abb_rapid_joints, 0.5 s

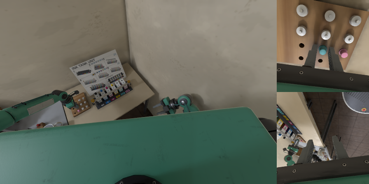R joints -21 24 -4 130 -120 87 -101, 316 -159 184, 4 67 -74, -82 -40 -41, 44. L joints 41 64 -80 81 74 -53 -42, 476 520 31, -1 -1 -100, -88 -47 1, 26. Torso joints 853. Base. Head -6 61. Camera 119 -5 826, 49 -5 -87, -11 -99 0
T_ROB_R: MoveAbsJ [-20.7,23.7,-4.4,129.8,-120.4,86.6,-101.1], vmax, fine, tool0;
T_ROB_R: g_MoveTo 43.8;
T_ROB_L: MoveAbsJ [40.9,64.5,-80.5,80.7,73.6,-52.7,-42.1], vmax, fine, tool0;
T_ROB_L: g_MoveTo 26.0;
Set_torso [852.6];
Set_base [0.0,0.0,0.0];
Set_head [-6.1,60.6];

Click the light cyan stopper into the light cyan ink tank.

T_ROB_L: MoveAbsJ [40.9,64.3,-80.4,80.3,73.8,-52.7,-42.4], vmax, fine, tool0;
T_ROB_L: g_MoveTo 0.0;
Set_head [-6.0,60.6];
